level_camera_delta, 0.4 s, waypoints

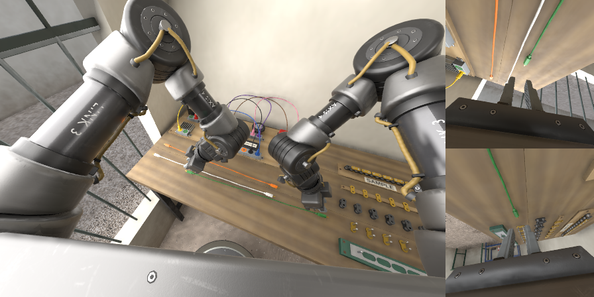R 331 502 165, 61 76 -22, 35 -1 94, 21. L -137 501 329, -57 79 22, -24 9 -97, 21. Base. Camera 578, 0 78 63, 100 0 0

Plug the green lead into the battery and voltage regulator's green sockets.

R523533487498499499500 L500534496493511512500 B500500500
